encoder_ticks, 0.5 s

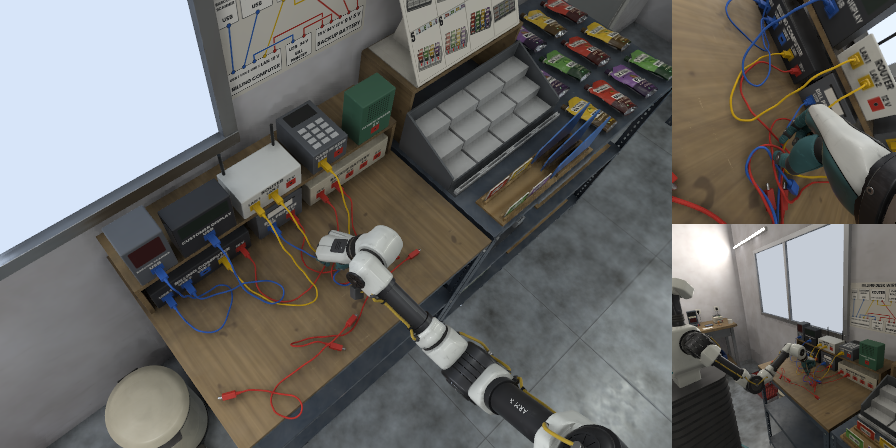R joints 32 21 86 23 -78 -20, 592 -370 874, 4 -16 -99, 96 27 0, 5, tips 15 32 124, 15 61 125, 6 44 74, -10 40 66, -21 39 59. Torso joints 332. Base. Camera 327 85 1967, 26 -44 -86, -82 -57 5
2416,2283,3025,2307,1161,1817,5,15,32,124,15,61,125,6,44,74,-10,40,66,-21,39,59,332,0,0,2048

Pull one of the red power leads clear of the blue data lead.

2414,2283,3024,2308,1164,1816,0,15,38,124,15,57,125,6,43,74,-10,40,66,-21,39,59,332,0,0,2048
